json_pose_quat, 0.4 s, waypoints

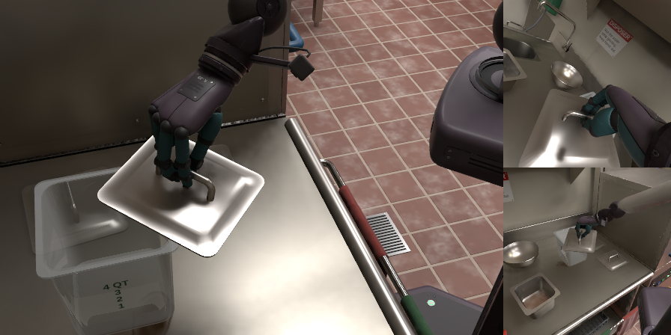R 393 467 240, 5 26 -97, 19 95 26, 0, tips 14 40 123, 24 50 125, 5 50 124, -10 43 56, -22 42 51. Camera 37 931 784, 36 -65 -68, -87 -48 0
{"arm": {"position": [0.393, 0.467, 0.240], "rotation": [0.015, 0.098, 0.986, 0.131], "gripper": 0.000, "thumb": [0.014, 0.040, 0.123], "index": [0.024, 0.050, 0.125], "middle": [0.005, 0.050, 0.124], "ring": [-0.010, 0.043, 0.056], "little": [-0.022, 0.042, 0.051]}}

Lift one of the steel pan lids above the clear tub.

{"arm": {"position": [0.440, 0.499, 0.214], "rotation": [-0.002, -0.029, 0.990, 0.140], "thumb": [0.017, 0.051, 0.119], "index": [0.022, 0.044, 0.122], "middle": [0.005, 0.048, 0.123], "little": [-0.021, 0.041, 0.051]}}
